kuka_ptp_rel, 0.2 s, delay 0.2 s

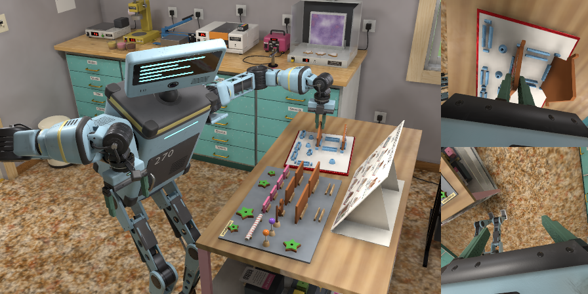R joints 33 114 15 127 123 -92 40, 328 -375 261, 0 0 -100, 0 -100 0, 110. L joints 133 95 -101 88 -92 94 104, 369 654 106, 1 0 -100, 93 37 1, 15. Torso joints 405. Base. Camera 1237 -962 1012, -59 64 -49, 75 66 -4

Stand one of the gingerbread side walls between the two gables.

L: PTP_REL {A1 0.21, A2 -0.06, A3 0.65, A4 -0.04, A5 -0.04, A6 0.86, A7 0.00}
L: GRIP(20.5)
